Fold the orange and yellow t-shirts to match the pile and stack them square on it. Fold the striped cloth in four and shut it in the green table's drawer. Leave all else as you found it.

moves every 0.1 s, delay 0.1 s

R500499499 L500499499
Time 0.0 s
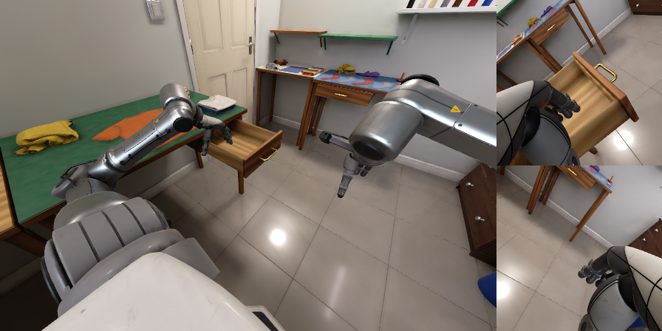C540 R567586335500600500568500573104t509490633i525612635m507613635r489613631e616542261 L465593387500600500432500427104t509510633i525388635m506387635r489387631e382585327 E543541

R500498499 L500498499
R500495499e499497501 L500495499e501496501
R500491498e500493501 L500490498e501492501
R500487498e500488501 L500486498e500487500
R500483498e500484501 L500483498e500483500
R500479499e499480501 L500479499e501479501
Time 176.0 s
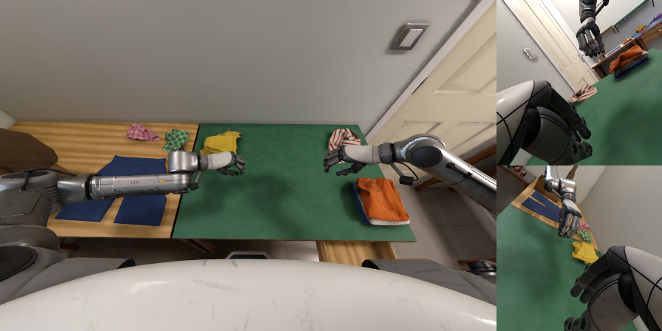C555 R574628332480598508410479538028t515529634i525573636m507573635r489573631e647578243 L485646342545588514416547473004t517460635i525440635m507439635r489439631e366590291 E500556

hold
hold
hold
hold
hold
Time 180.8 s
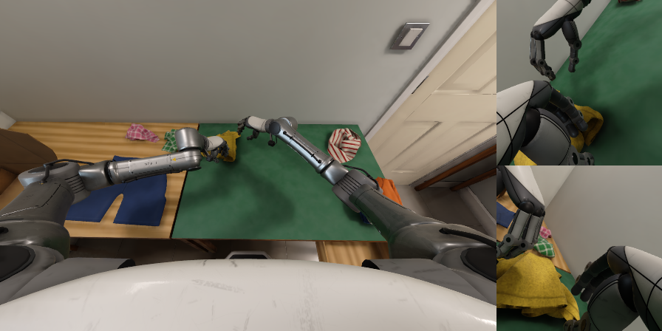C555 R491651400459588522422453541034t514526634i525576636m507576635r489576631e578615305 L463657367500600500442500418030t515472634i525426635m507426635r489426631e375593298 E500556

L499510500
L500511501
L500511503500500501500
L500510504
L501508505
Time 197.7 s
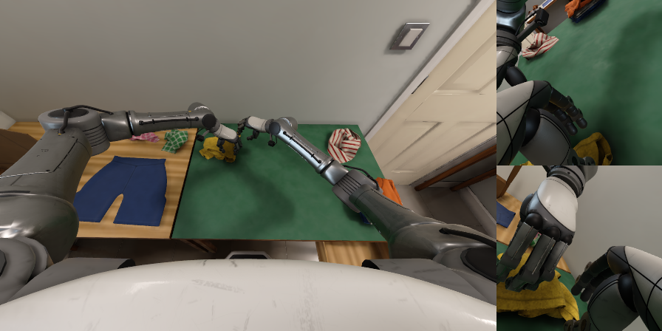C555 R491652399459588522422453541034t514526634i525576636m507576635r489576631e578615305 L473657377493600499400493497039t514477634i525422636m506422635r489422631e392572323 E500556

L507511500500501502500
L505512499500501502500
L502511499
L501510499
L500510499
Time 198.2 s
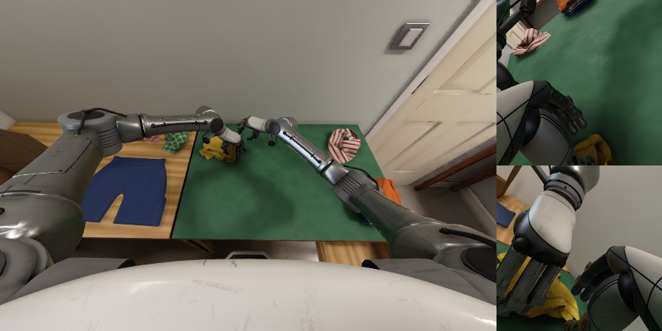C555 R490652399459588522422453541034t514526634i525576636m507576635r489576631e577615305 L476663377489599500401489500038t514476634i525423635m507422635r489422631e398576324 E500556

L500509499
L500508499
L501505499
L501502498
hold
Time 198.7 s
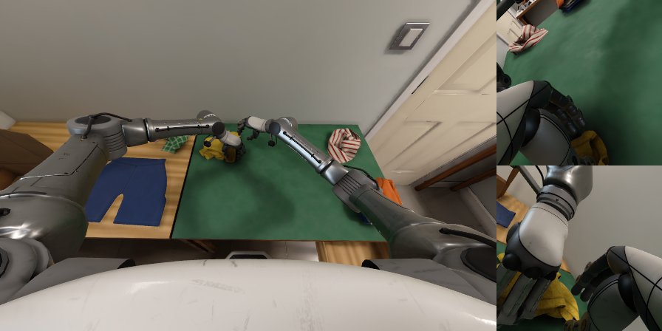C555 R491652399459588522422453541034t514526634i525576636m507576635r489576631e578615305 L476667377489599500401489500038t514476634i525423635m507422635r489422631e399578324 E500556

hold
L500499499
hold
L500500499
L500501499
L500502499
L500502499
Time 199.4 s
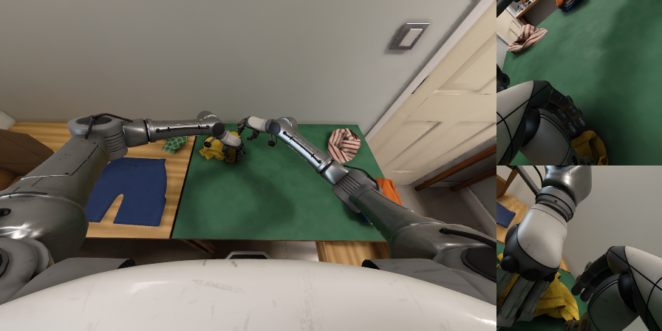C555 R490652399459588522422453541034t514526634i525576636m507576635r489576631e578615305 L476668377489599500401489500038t514476634i525423635m507422635r489422631e399578324 E500556

L499502498
L499503498
L499503499
L500503499
L499504499
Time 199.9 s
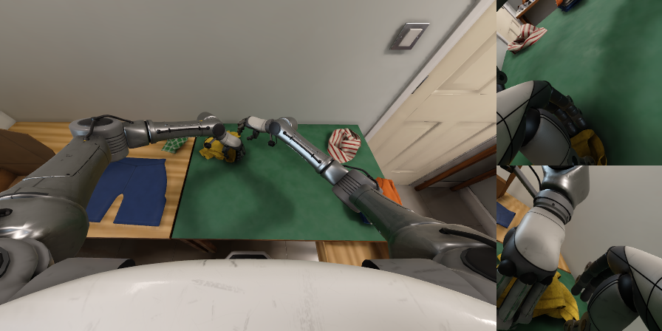C555 R490652399459588522422453541034t514526634i525576636m507576635r489576631e578615305 L476669377490599500401490500037t514476634i525423635m507423635r489422631e400579324 E500556

hold
Li499498501
hold
L499503499m500498500
Lt500498501i500501501m500502501r500503500
L498503499t501496500i500504500m500504500r500505500
L496502499t501496500i500504500m500505500r500505500
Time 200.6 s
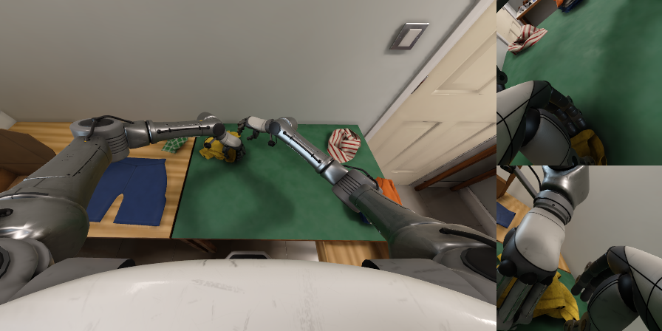C555 R490652400459588522422453541034t514526634i525576636m507576635r489576631e577615305 L476669378490600500400490500035t514476634i525425635m507424635r489423631e400580324 E500556

L495502499t501495500i500505500m500505500r500505500
Li500505500m500505500r500505500
L496501498t501496500i500505500m500505500r500505500
L496501498t501496500i500505500m500505500r500505500
L496501498t501496500i500505500m500505500r500505500
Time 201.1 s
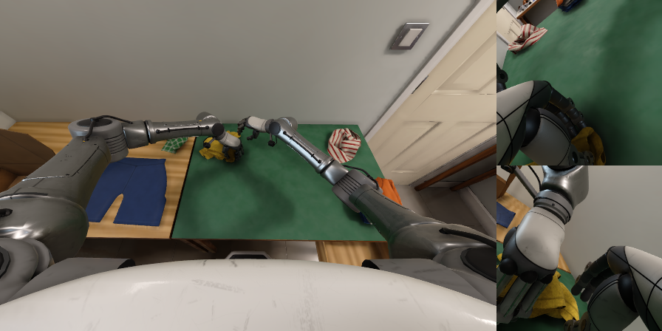C555 R490652400459588522422453541034t514526634i525576636m507576635r489576631e577615305 L475669377490599500401490500023t515470634i525430635m507431635r489431631e399579324 E500556

L497502498t501496500i500505500m500505500r500505500
L497502498t501496500i500505500m500505500r500505500
L497502499t501496500i500505500m500505500r500505500
L496502499t501496500i500505500m500506500r500505500
Lt501495500i500505500m500506500r500506500
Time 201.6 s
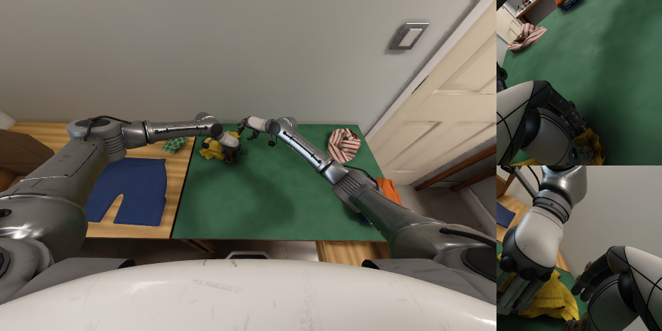C555 R490652400459588522422453541034t514526634i525576636m507576635r489576631e577615305 L473669377490599500401490500010t516464634i525437636m507439636r489439632e398579323 E500556

Lt501495500i500506500m500506499r500506500
Lt501494500i500506500m500507499r500506500
Li500507499
Lt501491498i499505498m499504498r500503499
L498503498t503475491i496513495m499508496
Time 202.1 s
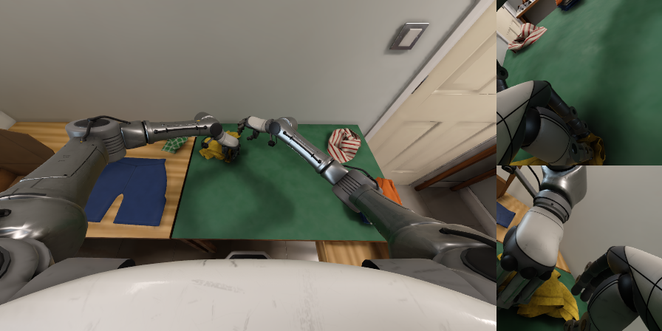C555 R490652400459588522422453541034t514526634i525576636m507576635r489576631e577615305 L473669378489599500401489500003t516463636i526444636m507445637r489447632e398579323 E500556

Lt505461483i495519491m499513493
L499502498t506456478i494521489m499515492
Lt506457479i495522489
Lt506458479
Lt506458479
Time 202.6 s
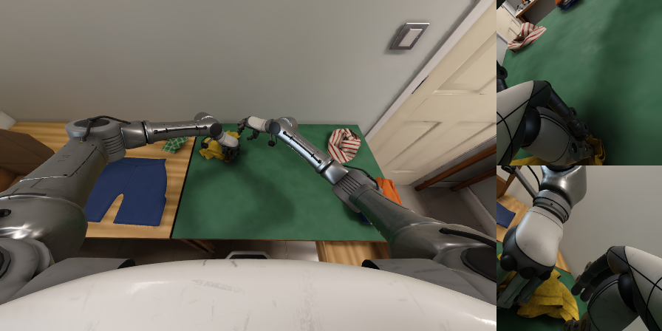C555 R490652400459588522422453541034t514526634i525576636m507576635r489576631e577615305 L472670378489599500401489500000t517461635i526446636m505445636r489448631e398579323 E500556

Lt506459479i494521490
Lt506459479
Lt506459479
Lt506459479
Lt506459479
Lt506459479i494521489
Lt506459479
Lt506459479
Lt506459479
Lt505459479
Lt505459479
Lt506459479
Lt506459479
Lt506459479
Lt506459479
Lt505459479
Lt505459479
Lt505459479
Lt505459479
Lt505459479
Lt505459479
Lt505459479
Lt505459479
Lt505459479
L500498499t505459479
L499494499500500499500t505459479
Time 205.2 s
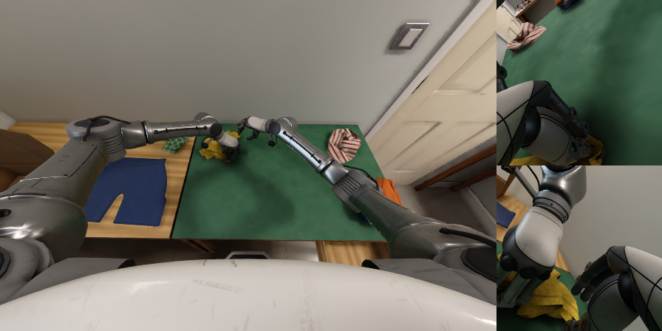C555 R490652400459588522422453541034t514526634i525576636m507576635r489576631e577615305 L472670378489599500401489500000t517460635i526446636m504446636r489449631e398579323 E500556

L498490500500499498500t505460479
L496485500500499498500t505460479
L495481501500498498500t505460479
L494478503500497497500t505460479
L492478504500496497500t505460479
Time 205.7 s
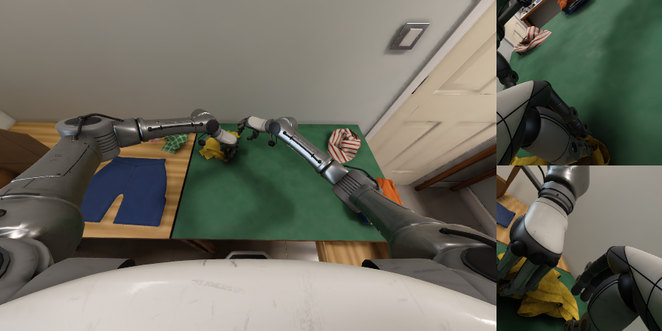C555 R491652399459588522422453541034t514526634i525576636m507576635r489576631e578615305 L471664378492600500400492498000t517459635i526446636m504446636r489449631e395577322 E500556

L491477506500495497500t505460479
L490477508500494497500t505460479
L489476510500494497500t505460479
L487477511500494497500t505460479e492489499
L486479512500494497500t505460479e493489499
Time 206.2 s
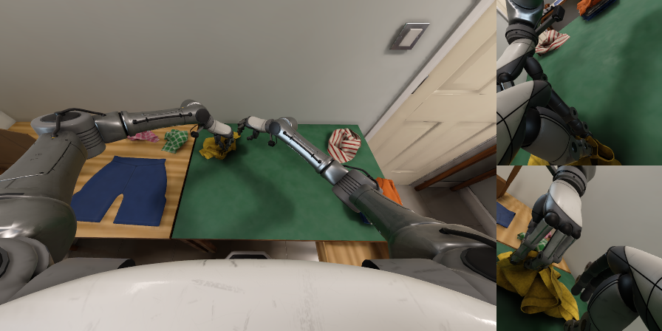C555 R491652399459588522422453541034t514526634i525576636m507576635r489576631e578615305 L466652383498600500401498488000t517459635i526446636m504446636r489449631e387570320 E500556

L486481513500494498500t505460479
L487483513500495499500t505460479
L487485513500495500500t505460479
L487486513500496500500t505460479
L488488512501496500500t505460479
